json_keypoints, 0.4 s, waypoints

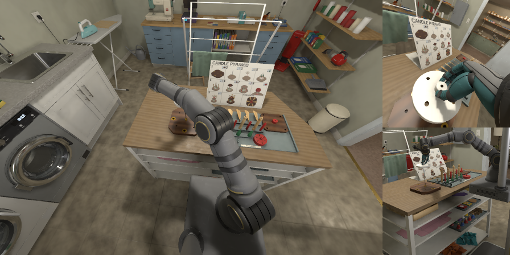R 556 267 225, 39 6 -92, 24 -97 4, 18, tips 12 19 105, 20 50 106, 5 49 105. Base. Camera 12 168 708, 58 6 -81, 11 -99 0
{"arm": {"points": [508.3, 259.0, 335.2, 551.0, 284.9, 224.4, 560.1, 248.1, 225.8], "thumb": [12.4, 18.7, 104.5], "index": [19.8, 49.5, 105.6], "middle": [4.8, 48.9, 105.1]}, "base": [0.0, 0.0, 0.000]}

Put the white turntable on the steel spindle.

{"arm": {"points": [508.4, 251.7, 300.0, 552.7, 270.6, 189.5, 558.4, 247.9, 190.4], "thumb": [13.9, 35.8, 100.5], "index": [18.2, 40.4, 102.4], "middle": [4.9, 41.2, 101.2]}}
